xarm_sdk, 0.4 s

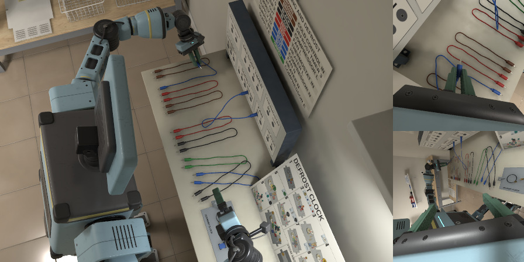R 407 -232 388, 2 84 -55, 23 -54 -81, 110. L 531 476 105, 17 -46 -87, -94 -35 0, 11. Base. Camera 257 -527 1623, 10 41 -91, 96 -29 -2
right.set_servo_cartesian([406.7, -232.0, 388.1, -123.9, -11.7, 6.6])
right.set_gripper_position(850)
left.set_servo_cartesian([531.4, 475.9, 104.7, 179.8, -29.6, -69.5])
left.set_gripper_position(88)
base.move(0.0, 0.0, 0.0)

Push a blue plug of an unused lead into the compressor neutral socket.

right.set_servo_cartesian([406.6, -231.9, 387.7, -123.9, -11.7, 6.6])
left.set_servo_cartesian([583.2, 473.1, 126.2, 179.3, -29.4, -32.9])
left.set_gripper_position(2)
base.move(0.2, 0.0, 0.0)
